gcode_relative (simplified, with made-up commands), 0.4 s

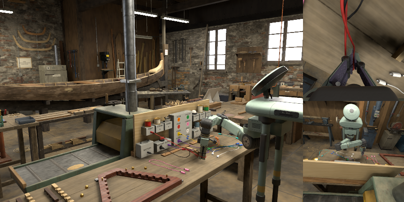R 486 221 41, 9 7 -99, 55 -84 -1, 2. Base. Camera -392 1554 698, 71 -68 -16, -70 -72 -2

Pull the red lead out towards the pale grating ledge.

G91 G1 X30.9 Y-2.7 Z-7.0 A-1.6 B2.2 C-7.2 S0.0
M100 (base) -0.4 -0.2 0.0
